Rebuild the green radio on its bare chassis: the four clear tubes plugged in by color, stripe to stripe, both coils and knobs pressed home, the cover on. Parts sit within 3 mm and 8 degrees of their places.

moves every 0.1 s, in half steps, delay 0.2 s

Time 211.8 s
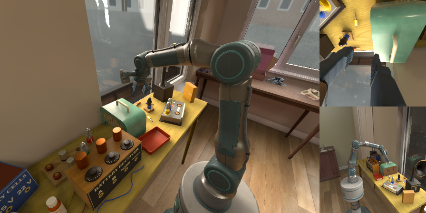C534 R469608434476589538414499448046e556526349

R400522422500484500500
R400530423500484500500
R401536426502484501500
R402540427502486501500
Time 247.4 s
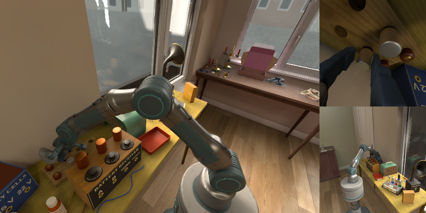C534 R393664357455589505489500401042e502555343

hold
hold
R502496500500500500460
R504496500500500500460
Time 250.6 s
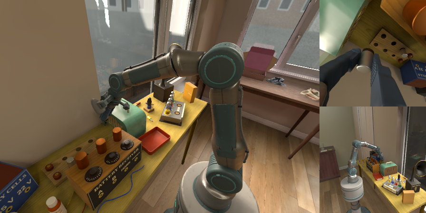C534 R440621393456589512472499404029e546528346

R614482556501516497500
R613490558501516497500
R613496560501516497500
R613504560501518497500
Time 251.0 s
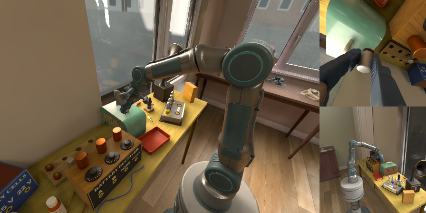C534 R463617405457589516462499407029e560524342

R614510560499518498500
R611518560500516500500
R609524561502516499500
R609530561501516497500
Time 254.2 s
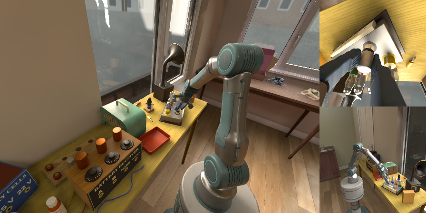C534 R543650465483591539408500460029e569530369

R503510499500508500500
R503508499500506500500
R501506498500508500500
R501506498500510500500
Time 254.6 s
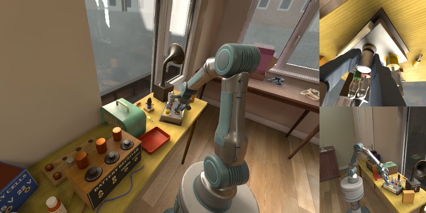C534 R543652466487591540405500470029e567530370

R501506498500512500500
R501506498499512502500
R501506498499512502500
R500506498500512502500
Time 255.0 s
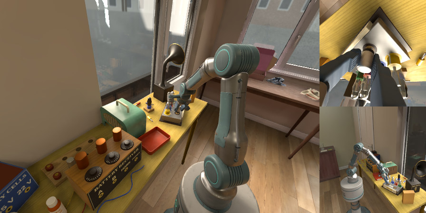C534 R543652466491590542403501477029e566530370

R500506498500512502500
R502504498498512500500
R503498496500512500500
R503496496500512500500
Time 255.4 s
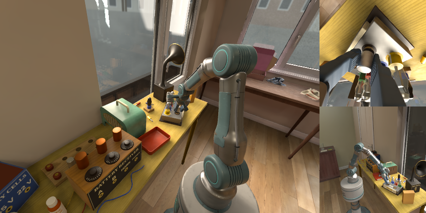C534 R543654466494591542401500485029e566531371

R504496497500514500500
R502496496500496498500
R502496498
R502496498
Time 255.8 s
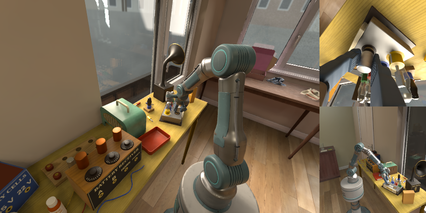C534 R542654466497591542400500492029e565531371

R502496498500500500500
hold
R502500498
R502508498500502500500
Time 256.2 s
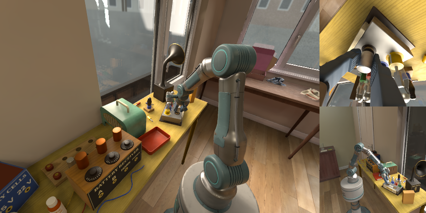C534 R542654466495591542401500488029e565531371

R502514498
R502516498
R502514498
R502516500500500500500
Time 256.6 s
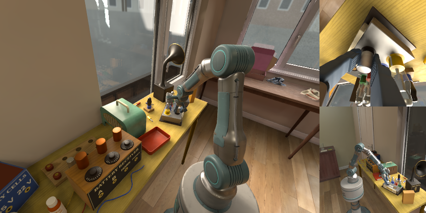C534 R542656466495591542401500489029e565532373

R502520500
hold
R502516500
R502508500
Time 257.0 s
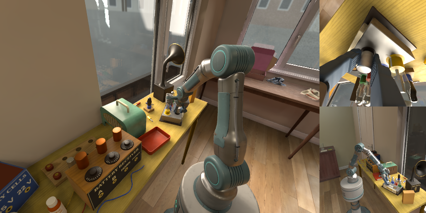C534 R542656466495590543401500489029e564532373

R502502500
R502496500
R502494500
R502492500
hold
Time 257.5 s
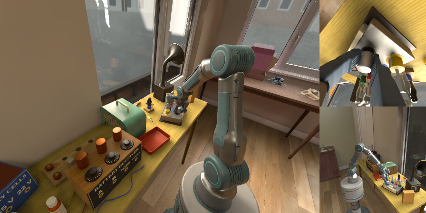C534 R542656466496591542401500489029e565532373

hold
R502496496
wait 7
R502496496500500500510
R502496496500500500508
hold
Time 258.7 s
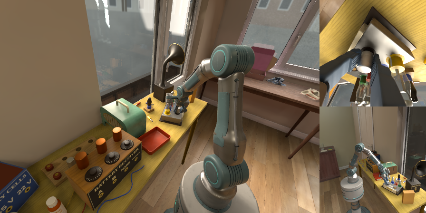C534 R542656466495591542401500489029e565532372

hold
R502496498
R500494498
R500488500
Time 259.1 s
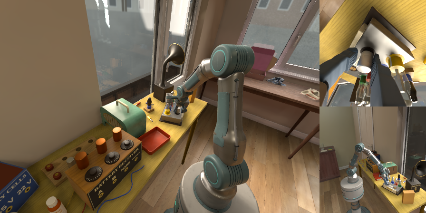C534 R542656466495591542401500489037e565532372

R500466500
R498442498502498500500
R495416489500490500500
R488402480500480500500
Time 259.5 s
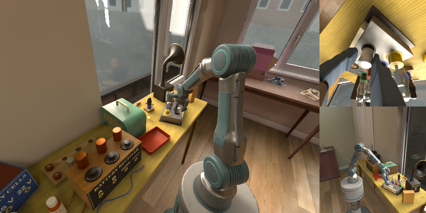C534 R542652467495591542401500489037e565531371

R471396463500468500500
R453406446500458502500
R431424431500452502500
R418444425499448502500
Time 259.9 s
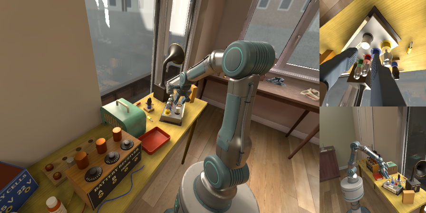C534 R538632461489590541404500473037e568526358

R408458420499444502500
R406464418499442502500
R405466416499440502500
R405470415499438502504
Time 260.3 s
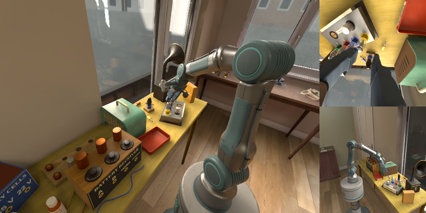C534 R521621446474590534421500439037e570523345

R404474414497436503500
R404480414498436504500
R402486416498436504500
R401492415499434503500
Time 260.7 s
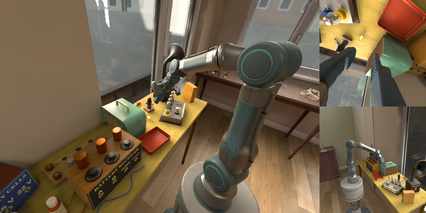C534 R501615429462590520454500411041e571523340

R401498414499432503500
R402506415498432502500
R404512416498434502500
R404520419498434502500
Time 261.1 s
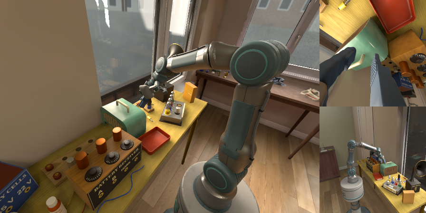C534 R481614412456590500499500400041e567523342

R406526419497434504500
R406534421497434503500
R408540424499436502500
R411546427499436502500
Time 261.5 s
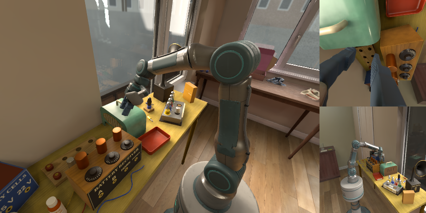C534 R461619395461590479545499411041e556526350

R413548426499438502500
R412550427499440501500
R413552427500444503500
R414552428499446503500
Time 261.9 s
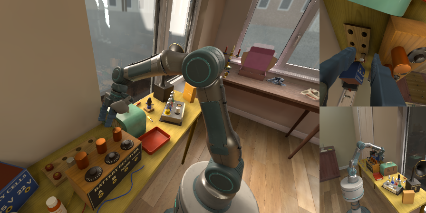C534 R442628380473589464579499439041e538533357

R417552427499448503500
R419550428499450503500
R428548430499456503500
R439542435500464502500
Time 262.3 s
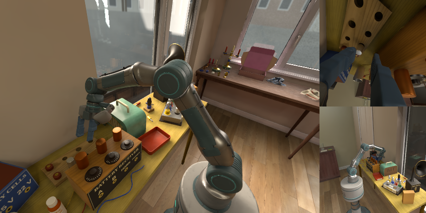C534 R425639366488589456597500474041e517546359

R457538449500476502500
R474530466500486502500
R490516484
hold
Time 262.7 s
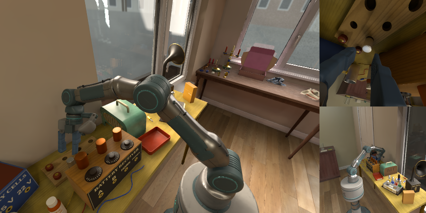C534 R413648354499589455600500498041e501559356

R502498500
R502498502500500500500
hold
R502498500
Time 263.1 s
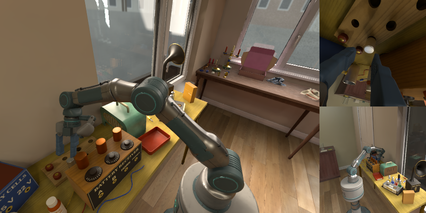C534 R412649352499589455600501499041e499561355

hold
hold
R504496498
hold
hold
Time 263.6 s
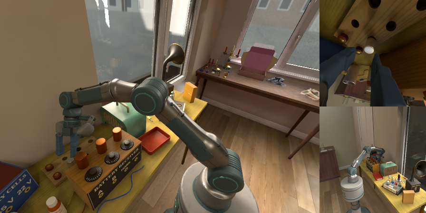C534 R412649353499589455600501499041e499561356

R502498498
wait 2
R504510498
R506530498498500500500
R508548498
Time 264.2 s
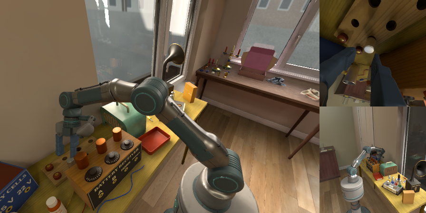C534 R412649352499589455600501499041e499561355

R506556500
R504552498
R502542498
R500524500
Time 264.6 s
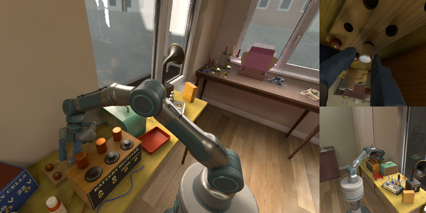C534 R413660352499589454600500499041e498564356

R498510500
R496500500
hold
hold
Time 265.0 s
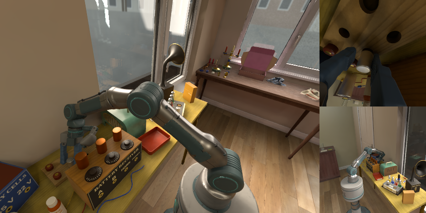C534 R412664352499589454600500499041e496567357

R502496500500500500460
hold
hold
hold
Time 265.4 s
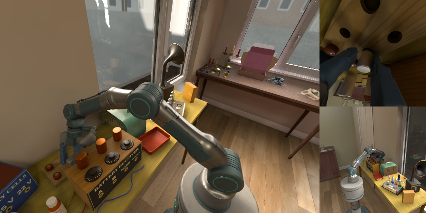C534 R412664352499589454600500499031e495567357

hold
R504490498
R504482498
R502472500
R502466500
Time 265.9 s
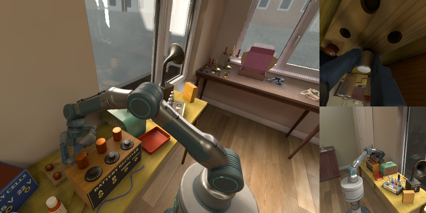C534 R412664352499589454600500499029e495567357

R502466500
R504470498
R502480498
hold
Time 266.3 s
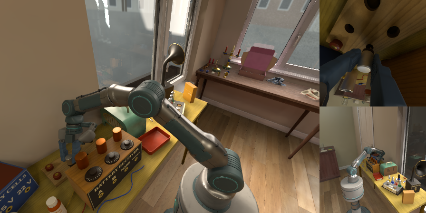C534 R412658352499589454600500499029e497565356

hold
hold
hold
R516480516
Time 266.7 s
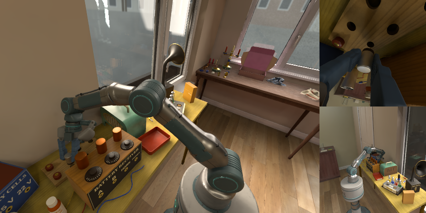C534 R412656352499589454600500499029e497564356

R532464534
R552450552500502500500
R564444562500506500500
R574438570500520500500
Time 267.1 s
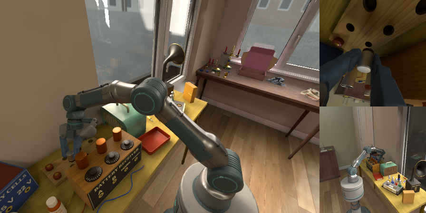C534 R414653355499589454600500499029e500561357

R581436573500532500500
R585436573502540498500
R586436572502542498500
R584438571502546498500
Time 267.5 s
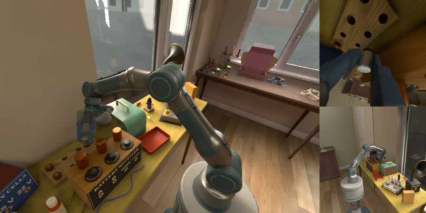C534 R428641369492589454599501486029e514549361

R583438570499548498500
R583436571499550498500
R585438571502552499500
R586440573502552499500
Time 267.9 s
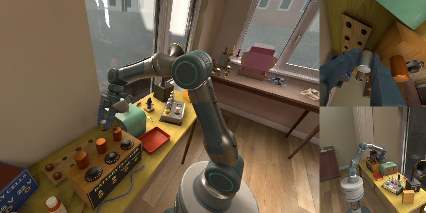C534 R446628385479589459589500454029e533536361

R589444573502554499500
R589450576500556497500
R590456577501558499500
R593464580501558498500
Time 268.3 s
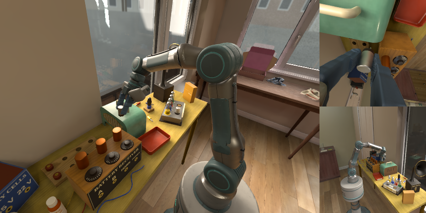C534 R463616400465589470566500424029e551529357

R594472582501558498500
R595480584501558498500
R595488585501558498500
R598498586502558498500
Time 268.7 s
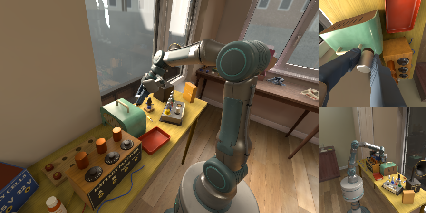C534 R482609417456589486529500404029e563525351

R599506586502558498500
R598514586502558498500
R595522587502558498500
R594532587501556498500
